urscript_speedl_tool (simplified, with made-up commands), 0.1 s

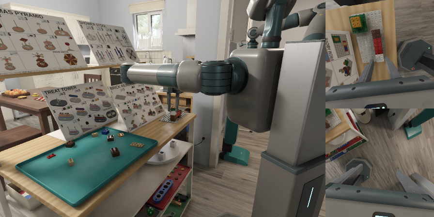R 582 154 1257, 0 100 0, 91 0 42, 128. L 64 370 1166, 0 100 0, 88 0 -47, 44. Base. Camera 458, 0 30 95, 100 1 0

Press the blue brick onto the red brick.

right: speedl(in_tool([0.000, 0.000, 0.000, 0.00, 0.00, 0.00]), a=5)
right: rq_move(0)
left: speedl(in_tool([-0.198, -0.047, -0.008, 0.01, 0.00, -0.09]), a=5)
left: rq_move(168)
set_base([0.000, 0.000, 0.00])
